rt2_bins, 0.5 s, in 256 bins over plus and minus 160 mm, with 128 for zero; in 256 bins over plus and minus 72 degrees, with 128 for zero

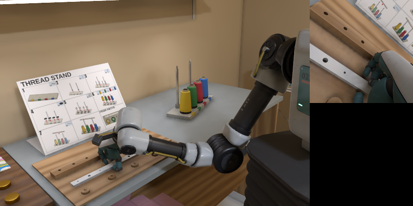R 510 -357 6, 0 0 -100, 48 -88 0, 20, tips 16 22 106, 17 71 108, 6 44 75, -10 40 66, -21 39 60. Base. Camera 545 469 523, -22 -92 -34, -97 25 -5

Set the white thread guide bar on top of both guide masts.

0 128 128 125 128 128 128 201 128 128 128 128 128 128 128 128 128 128 128 128 128 128 128 128 128 128
